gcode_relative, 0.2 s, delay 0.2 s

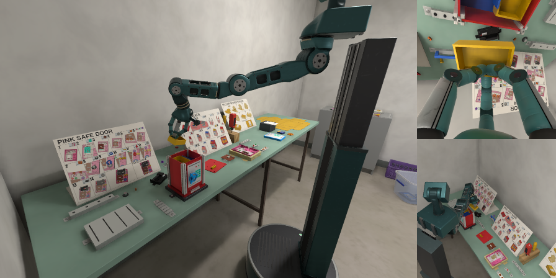R 655 228 246, 36 10 -93, 61 73 32, 0, tips 0 -7 152, 6 3 152, -9 5 153. Base. Camera 209 1000 559, 31 -88 -35, -94 -33 1

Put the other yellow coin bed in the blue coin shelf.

G91 G1 X-21.7 Y10.9 Z-3.2 A-6.3 B4.3 C17.4 S0.0
